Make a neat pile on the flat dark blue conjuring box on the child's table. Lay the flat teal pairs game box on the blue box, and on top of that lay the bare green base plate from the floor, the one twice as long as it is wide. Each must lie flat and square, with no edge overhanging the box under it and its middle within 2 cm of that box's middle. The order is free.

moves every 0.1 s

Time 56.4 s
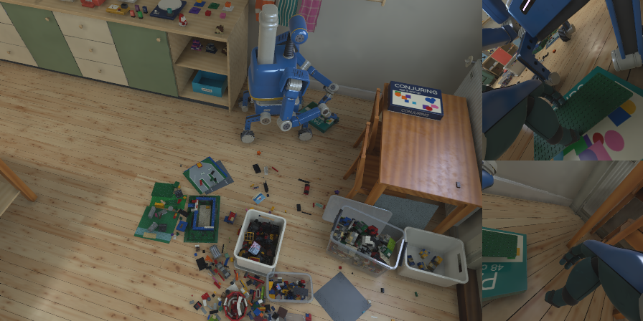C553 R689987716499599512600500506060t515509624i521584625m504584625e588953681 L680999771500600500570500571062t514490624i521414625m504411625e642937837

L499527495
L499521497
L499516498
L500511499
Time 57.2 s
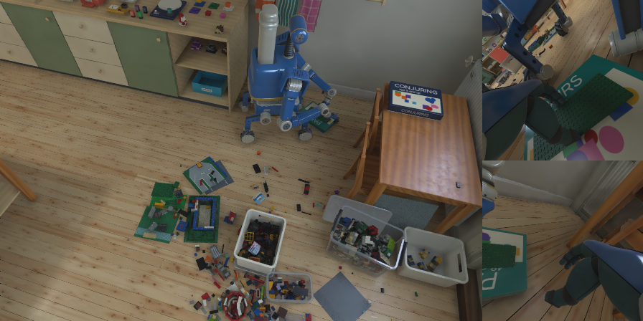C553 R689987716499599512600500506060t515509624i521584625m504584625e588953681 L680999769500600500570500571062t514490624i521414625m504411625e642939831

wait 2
L500500501t502473495i499519498m500508499
L500501501t502471495i499520498
L500502500
L500503500
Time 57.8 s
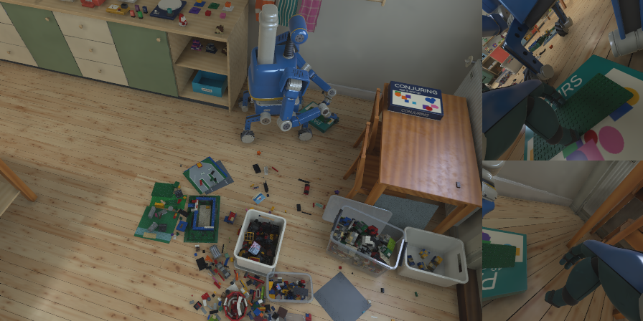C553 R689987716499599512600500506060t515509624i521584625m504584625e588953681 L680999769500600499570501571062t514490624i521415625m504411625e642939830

Lt502481498i500513500m500505500
Lt501499501i500500501m500498501
Lt501511500i500491500m500493500
Lt501514499i500489499m500493500
Lt501516499i500488499m500493500
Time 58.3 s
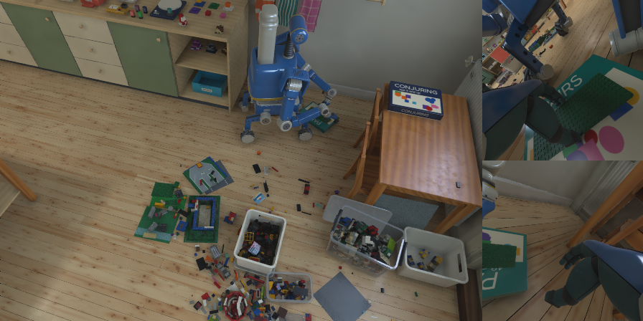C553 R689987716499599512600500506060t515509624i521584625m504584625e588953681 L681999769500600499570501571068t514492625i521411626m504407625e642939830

Lt501512499i500492499m500498500
Lt500503500i500499500
L499500500t500498500i500502500
L499497500t500496500
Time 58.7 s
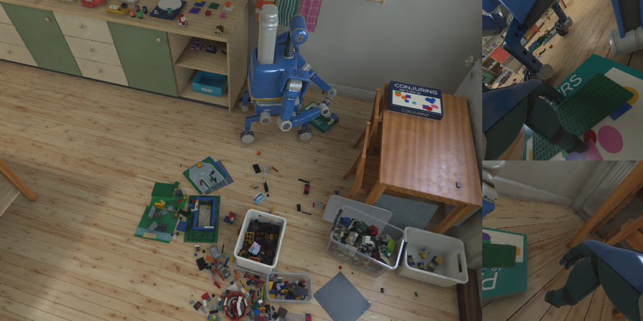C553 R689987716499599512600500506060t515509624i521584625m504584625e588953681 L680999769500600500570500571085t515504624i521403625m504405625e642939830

L499492500t500498500
R499499500 L500485500t500498500i500501500m500501500
R498500501500501500500 L501481502500498500500t500498500i500502500m500501500
R496501503500504501500 L503480503500494500500t500494501i500504501m500502500
